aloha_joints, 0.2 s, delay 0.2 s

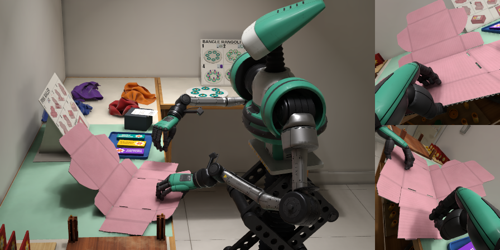R joints -28 48 22 125 89 -53 -45, 376 -266 875, 18 26 -95, 66 68 31, 0, tips 11 44 119, 23 45 124, 4 51 126, -13 51 122, -28 53 109. L joints 8 40 -51 126 -15 -45 70, 385 6 811, 26 -40 -88, -93 16 -34, 43, tips 16 -21 124, 21 -74 125, 4 -85 125, -13 -88 121, -28 -77 109. Torso joints 268. Base. Camera 627 1631 1688, -17 -92 -35, -99 17 3
[0.135, 0.699, -0.899, 2.196, -0.256, -0.779, 1.217, 0.45, 0.016, -0.021, 0.124, 0.021, -0.074, 0.125, 0.004, -0.085, 0.125, -0.013, -0.088, 0.121, -0.028, -0.077, 0.109, -0.486, 0.832, 0.388, 2.177, 1.557, -0.920, -0.779, 0.00, 0.011, 0.044, 0.119, 0.023, 0.045, 0.124, 0.004, 0.051, 0.126, -0.013, 0.051, 0.122, -0.028, 0.053, 0.109, 0.268, 0.000, 0.000, 0.000]

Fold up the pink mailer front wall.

[0.367, 0.757, -0.927, 2.177, 0.287, -0.878, 1.064, 0.26, 0.016, -0.033, 0.122, 0.021, -0.069, 0.124, 0.004, -0.077, 0.125, -0.013, -0.085, 0.121, -0.028, -0.075, 0.109, -0.485, 0.833, 0.387, 2.176, 1.558, -0.920, -0.779, 0.00, 0.016, 0.060, 0.112, 0.021, 0.037, 0.120, 0.004, 0.043, 0.122, -0.013, 0.051, 0.122, -0.028, 0.053, 0.109, 0.268, 0.000, 0.000, 0.000]
